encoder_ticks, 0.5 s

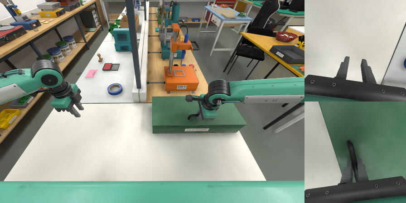R joints 106 55 -121 128 -105 68 -15, 475 -245 128, 17 -1 -98, 98 0 17, 12. L joints 87 72 -86 126 90 -91 -36, 452 337 198, 1 0 -100, 100 0 1, 29. Torso joints 693. Base. Head 0 49. Camera 132 0 631, 66 0 -75, 0 -100 0
3250,2674,673,3509,856,2821,1882,12,3041,2868,1067,3481,3067,1013,1638,29,693,0,0,2048,2047,2601

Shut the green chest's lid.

3241,2673,671,3508,847,2816,1889,9,3041,2868,1067,3480,3067,1014,1637,29,693,0,0,2048,2047,2601
